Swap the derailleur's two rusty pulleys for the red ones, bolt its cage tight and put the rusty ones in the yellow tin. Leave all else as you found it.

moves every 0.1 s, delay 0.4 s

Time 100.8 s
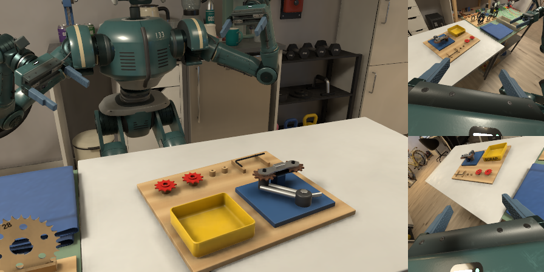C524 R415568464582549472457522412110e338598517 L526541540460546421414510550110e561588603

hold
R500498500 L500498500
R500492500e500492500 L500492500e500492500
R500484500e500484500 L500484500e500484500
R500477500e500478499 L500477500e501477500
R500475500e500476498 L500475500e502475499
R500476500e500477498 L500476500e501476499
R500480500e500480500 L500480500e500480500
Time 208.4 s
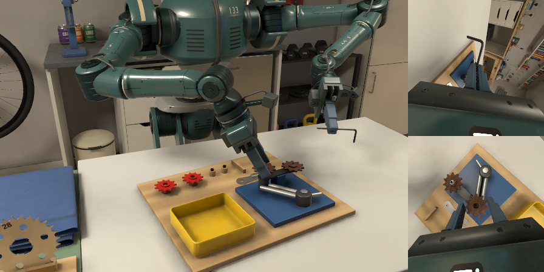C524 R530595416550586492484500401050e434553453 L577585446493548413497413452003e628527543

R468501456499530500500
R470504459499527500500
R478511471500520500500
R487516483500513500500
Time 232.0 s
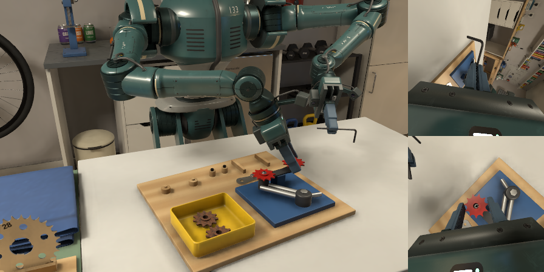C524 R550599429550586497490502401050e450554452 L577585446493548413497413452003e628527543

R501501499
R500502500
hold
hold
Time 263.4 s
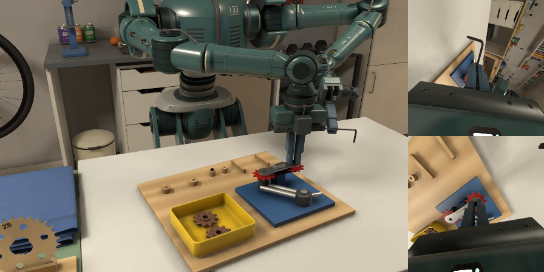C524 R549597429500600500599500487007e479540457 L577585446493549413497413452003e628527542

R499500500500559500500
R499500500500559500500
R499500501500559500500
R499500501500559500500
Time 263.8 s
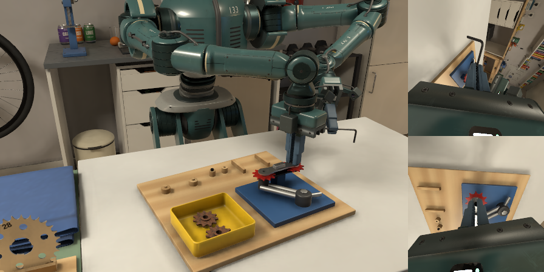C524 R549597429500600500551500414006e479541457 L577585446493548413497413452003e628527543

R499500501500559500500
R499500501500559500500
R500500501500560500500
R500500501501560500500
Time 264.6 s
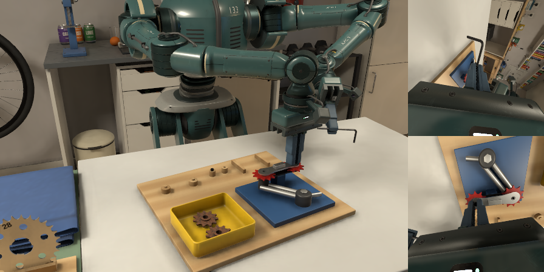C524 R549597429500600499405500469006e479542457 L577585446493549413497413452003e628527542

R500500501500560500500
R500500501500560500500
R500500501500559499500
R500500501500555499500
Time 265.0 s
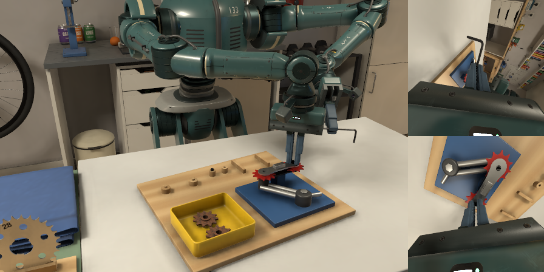C524 R549597429500600499416500554006e479543458 L577585446493549413497413452003e628527543

R500500501500534500500
R500500501501512500500
hold
R500500501500500500500
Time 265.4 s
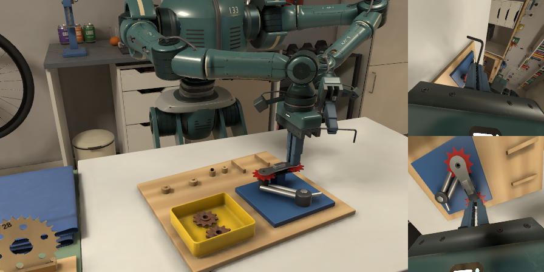C524 R549597429500600499490501599006e479544458 L577585446493549413497413452003e628527543

hold
hold
R500500501501474500510
R500500501501449500507
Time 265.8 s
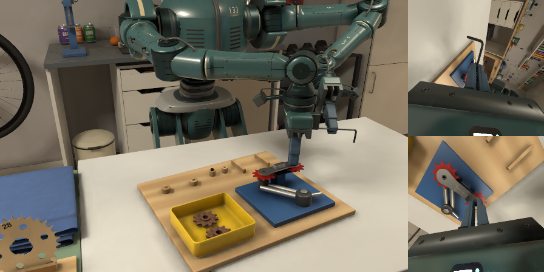C524 R549597429500600499511501599006e479544458 L577585446493549413497413452003e628527543

R500500500500440500500
R500500499500441500500
R500500499500440500500
R500500500500441500500
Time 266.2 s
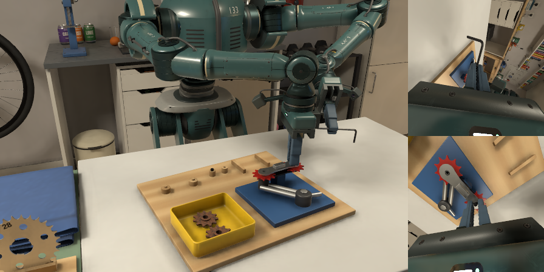C524 R549597430500600500474500597013e479544458 L577585446493548413497413452003e628527543

R500499500500440500500
R500499499500441500500
R500500499500441500500
R500501500500440500500
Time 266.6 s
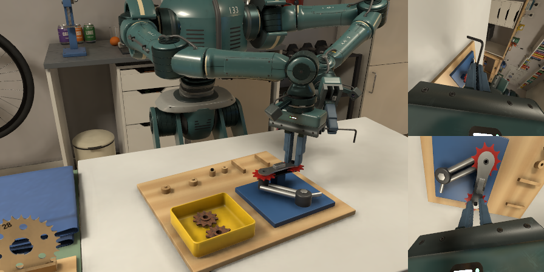C524 R549597429500600500408500540013e479543458 L577585446493548413497413452003e628527543

R500500500500440500500
R500500500500441500500
R500500500500441500500
R500500500500441500500
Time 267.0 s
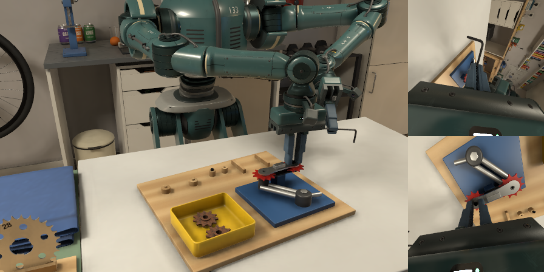C524 R549597429500600500412500453013e479542458 L577585446493548413497413452003e628527543

R500500500500441500500
R500500500500441500500
R500500500500441500500
R500500500500440500500
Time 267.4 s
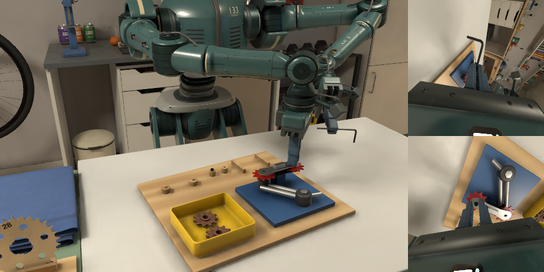C524 R549597429500600500481500402013e479541457 L577585446493548413497413452003e628527543

R500500500500440500500
R500500500500448500486
R500500500500491500500
R500500500500535500500
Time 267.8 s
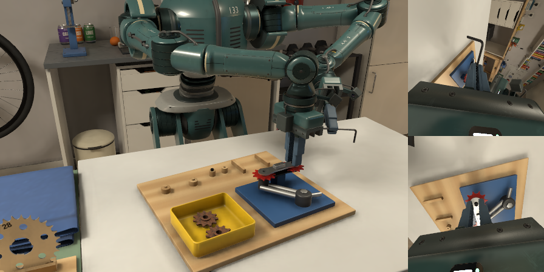C524 R549597429500600500565499424013e479540457 L577585446493548413497413452003e628527543

R500500500500555500500
R500500500501559500500
R499500500501560500500
R499500500500560500500e500505500
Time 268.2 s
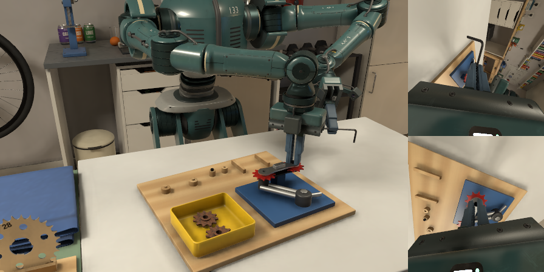C524 R549597429500600499577499436007e479540457 L577585446493548413497413452003e628527543

R499500501500559500500
R499500501500559500500
R500500501500560500500
R500500501500559500500
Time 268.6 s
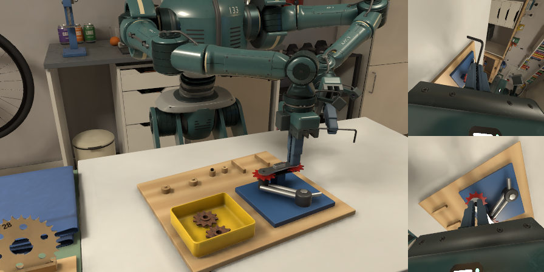C524 R549597429500600500498500400006e479541457 L577585446493549413497413452003e628527543

R500500501500559500500
R500500501500559500500
R500500501501559500500
R500500501501559500500
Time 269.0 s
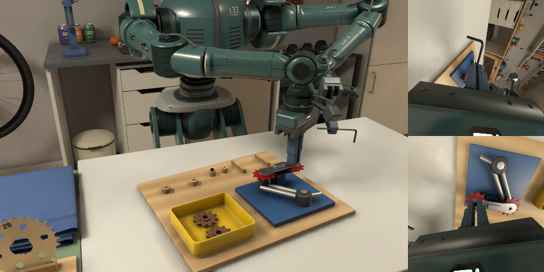C524 R549597429500600499421500439006e479542457 L577585446493548413497413452003e628527542

R500500501500559500500
R500500501500559500500
R500500501500559500500
R500500501500559500500
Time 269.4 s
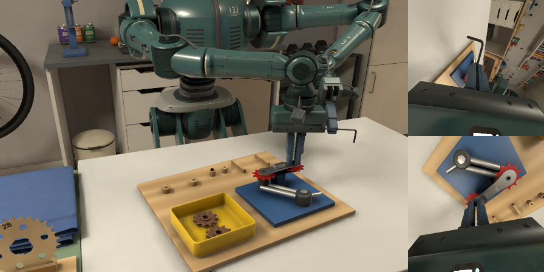C524 R549597429500600500406500535006e479543458 L577585446493549413497413452003e628527542

R500500500500560500500
R499500500500556500500
R499500501500535500500
R500500501500513500500
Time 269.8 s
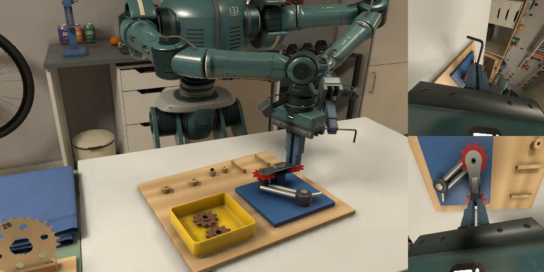C524 R549597429500600499457500590007e479543458 L577585446493549413497413452003e628527543

hold
hold
R500500501501500500510
R500500501501500500507
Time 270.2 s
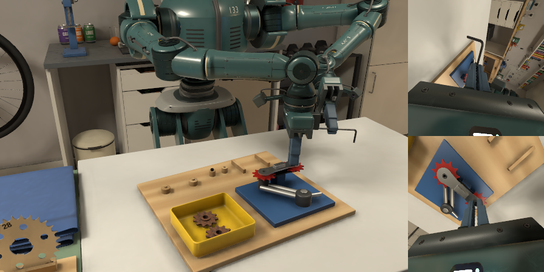C524 R549597429500600499510501599006e479544458 L577585446493549413497413452003e628527542

hold
hold
R500499499
R500494499
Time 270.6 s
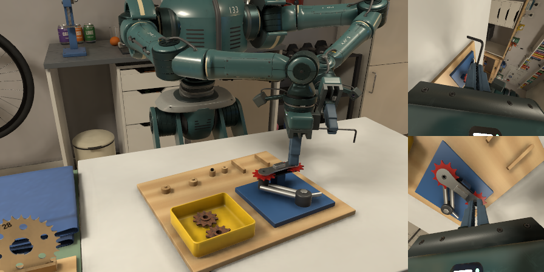C524 R549597429500600500511500599014e480544458 L577585446493548413497413452003e628527542

R499488500500497500500
R491487503500486500500
R481489505500473500500
R474494507500461500500
R471498508500454500500
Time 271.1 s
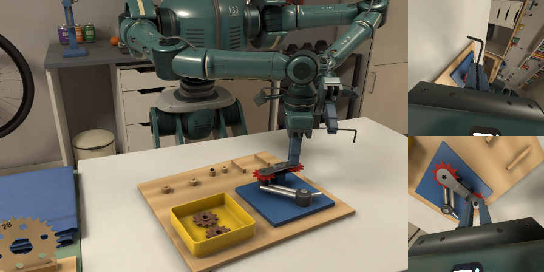C524 R549596429500600500510500600013e479543458 L577585446493548413497413452003e628527542

R471500508501451500500
R472500508501450500500
R474501508500449500500
R475501507500449500500
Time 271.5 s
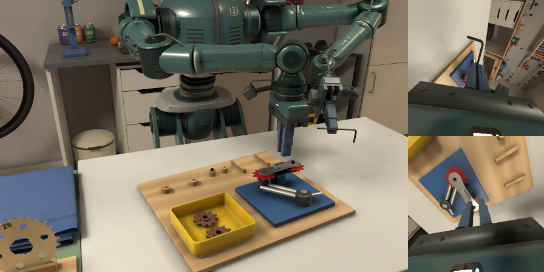C524 R540592432500600499464501593013e466542453 L577585446493548413497413452003e628527543

R475500507501449501500
R475500507501450501500
R475501507500449500500
R475503507500449500500
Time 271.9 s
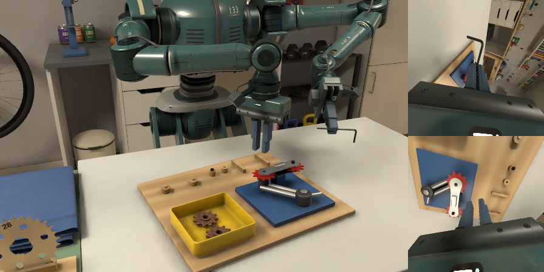C524 R528592435501600499409501542013e453542450 L577585446493548413497413452003e628527543

R474505507500449500500
R474507507501449500500
R476513507501450500500
R479519506500452500500
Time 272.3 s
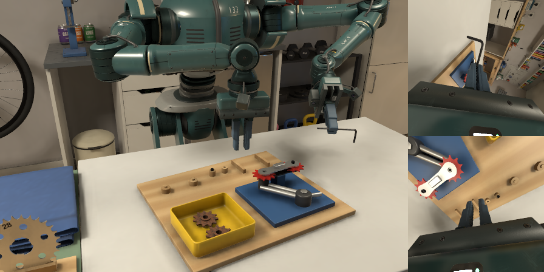C524 R517592438500600499405500468013e441542450 L577585446493548413497413452003e628527543

R486522504500459500500
R492521502500469501500
R497514501500482501500
R499507500500492500500
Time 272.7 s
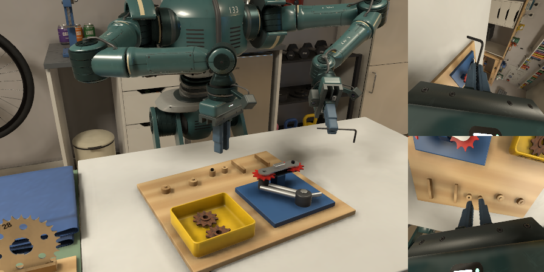C524 R506597441501600500454500411013e430544452 L577585446493548413497413452003e628527543

hold
hold
R500500500500500500500
hold
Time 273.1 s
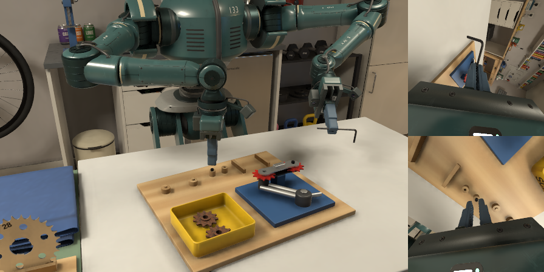C524 R503604442500600500492500400013e429547453 L577585446493548413497413452003e628527542

hold
R500504500
R500509499
R500510499
R500508500
R500505500
R500503500
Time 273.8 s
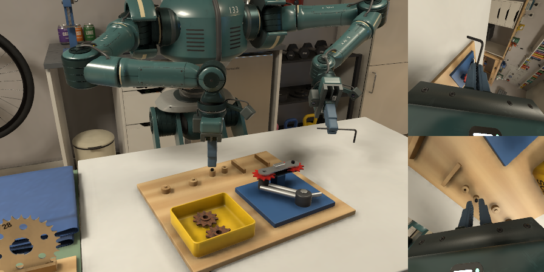C524 R503606441500600500493500400013e429547453 L577585446493548413497413452003e628527542

hold
hold
R500500500500500500486
hold
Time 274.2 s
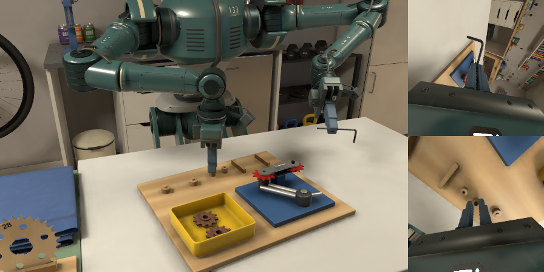C524 R503609441500600500493500400013e429549453 L577585446493548413497413452003e628527542

hold
hold
hold
hold
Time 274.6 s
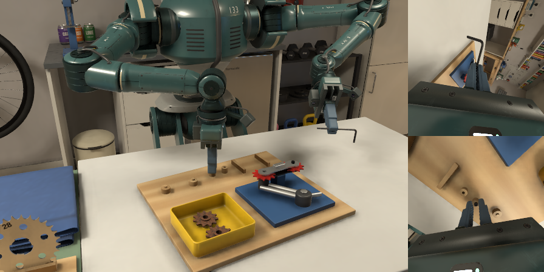C524 R503609441500600500493500400007e429549453 L577585446493548413497413452003e628527542

R500491500
R500482500500498500500
R501476499500486500500
R503474497501472500500
R509474493501461500500
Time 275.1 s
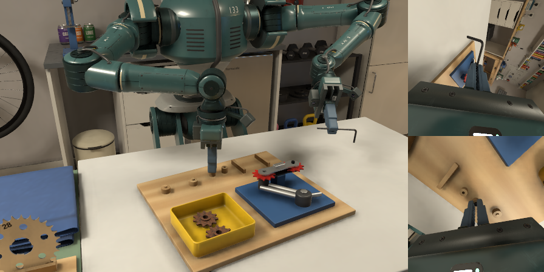C524 R503607441500600500493500400007e429548453 L577585446493549413497413452003e628527542

R514475489500453500500
R518481487500450500500
R520487484500449500500
R521493483500449500500
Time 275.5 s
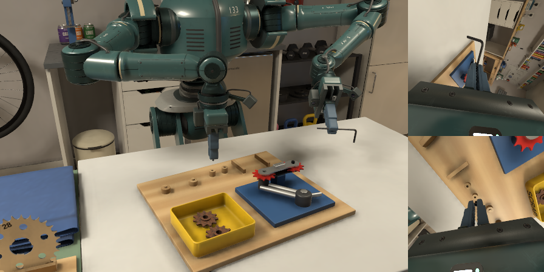C524 R505596440500600500530500405007e430543452 L577585446493548413497413452003e628527542

R522496483500449499500
R522499483500448499500
R523500482499449500500
R524500481499449500500
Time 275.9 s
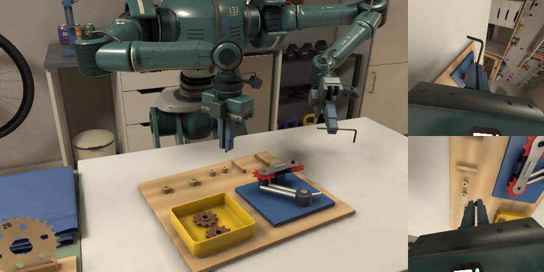C524 R513590433500600500588501452007e440539450 L577585446493549413497413452003e628527542

R524500481500451499500
R521502484500458499500
R517504488499469500500
R510503492499481500500
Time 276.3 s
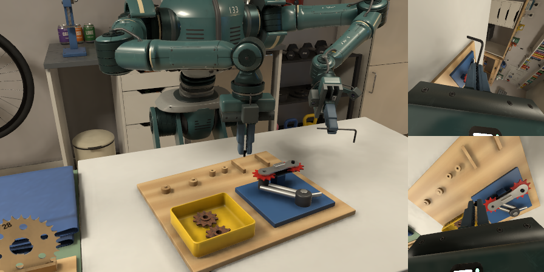C524 R524590426499600500596500527007e453538450 L577585446493549413497413452003e628527542

R504501496500491500500
hold
hold
hold
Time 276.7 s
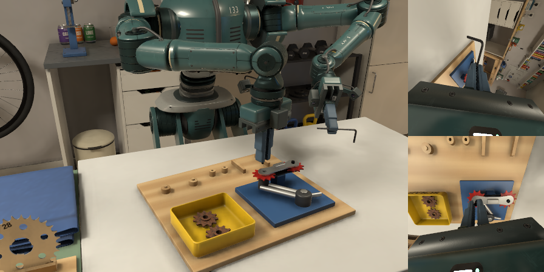C524 R531591420500600500572500569007e463538452 L577585446493548413497413452003e628527542

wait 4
R499505501
R499510501499500499500
R499509500
R500505500500500500500
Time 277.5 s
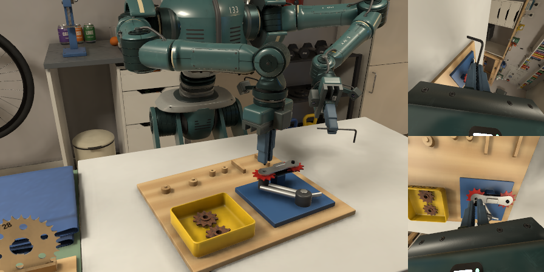C524 R531591420500600500571500571007e463538452 L577585446493548413497413452003e628527542

R501504500
R501504499
R500503499
R500503500
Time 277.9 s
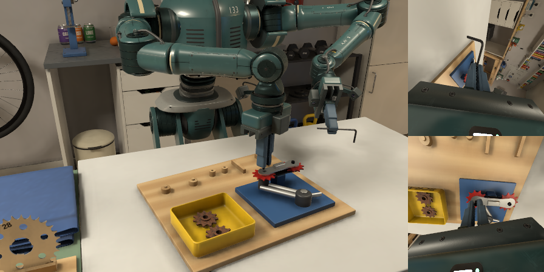C524 R531594420501600500571500571007e462539452 L577585446493549413497413452003e628527542

hold
hold
hold
hold
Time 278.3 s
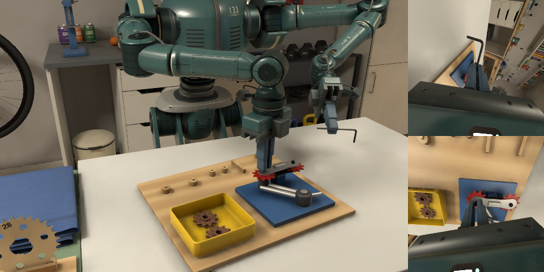C524 R531596420500600500571500571007e463540452 L577585446493548413497413452003e628527542

R500502500500524500500
R500503501500548500500
R500503501500556500500
R500502500500557500500
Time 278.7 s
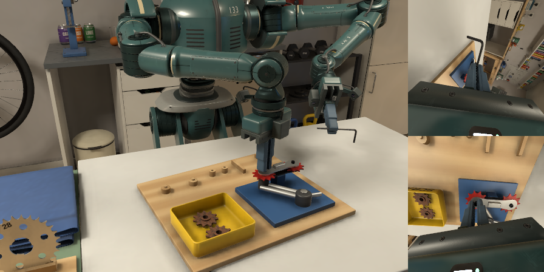C524 R531596420500600500571500571007e463540452 L577585446493548413497413452003e628527542

R500502500500557500500
R500502500500558500500
R500502500500558500500
R500502500500558499500
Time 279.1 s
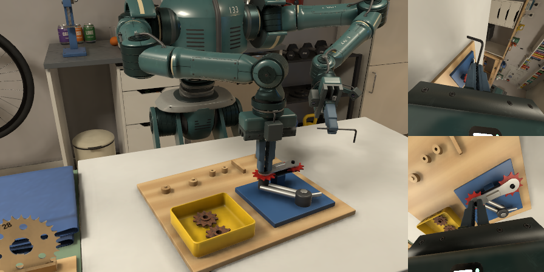C524 R531597420500600499600500500007e463541452 L577585446493548413497413452003e628527542

R500502500500558499500
R500502500500557500500
R499502500500557500500
R499502500500558500500
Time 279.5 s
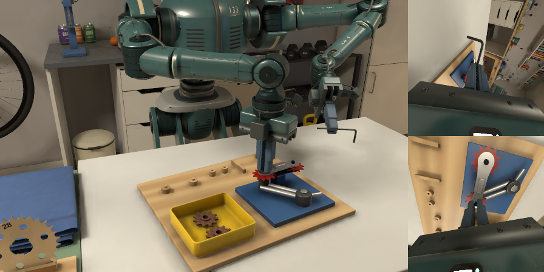C524 R531597420500600499564500423007e463541452 L577585446493548413497413452003e628527542

R499502500501558500500
R499502500500557500500
R499502500500557500500
R499502500500559500500
